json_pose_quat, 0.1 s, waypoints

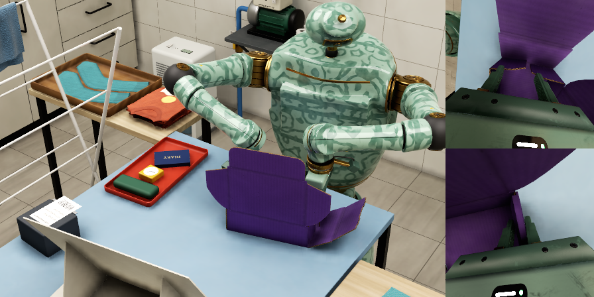R 562 -120 33, 41 -3 -91, 5 -100 5, 23. L 506 94 80, -7 -2 -100, 100 2 -7, 64. Base. Camera 1925 471 1186, -77 -35 -54, -40 92 -2
{"right": {"position": [0.562, -0.120, 0.033], "rotation": [0.020, 0.978, 0.031, 0.207], "gripper": 0.023}, "left": {"position": [0.506, 0.094, 0.080], "rotation": [0.017, -0.699, -0.714, 0.029], "gripper": 0.064}, "base": [0.000, 0.000, 0.000]}

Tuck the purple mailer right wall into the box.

{"right": {"position": [0.563, -0.121, 0.031], "rotation": [0.032, 0.979, 0.028, 0.202], "gripper": 0.017}, "left": {"position": [0.507, 0.094, 0.072], "rotation": [0.017, -0.701, -0.712, 0.030]}}
